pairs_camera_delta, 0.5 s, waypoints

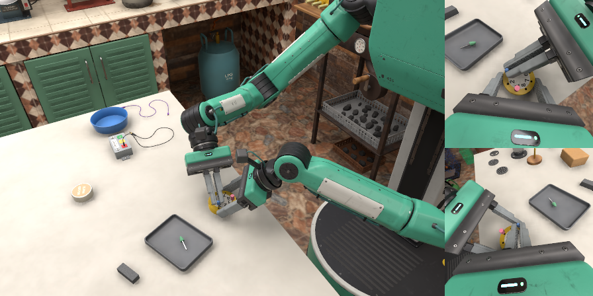R -12 123 889, 23 95 -23, -96 19 -19, 7. L 8 130 912, -69 48 55, 18 -62 76, 69. Camera 686, -5 -78 -62

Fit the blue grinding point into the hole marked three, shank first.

R: position x=+0 y=+2 z=+1 rotation rx=+0.5 ry=-0.1 rz=+0.1 grip=+10 | L: position x=+0 y=+0 z=+0 rotation rx=-0.1 ry=-0.1 rz=+0.2 grip=-4
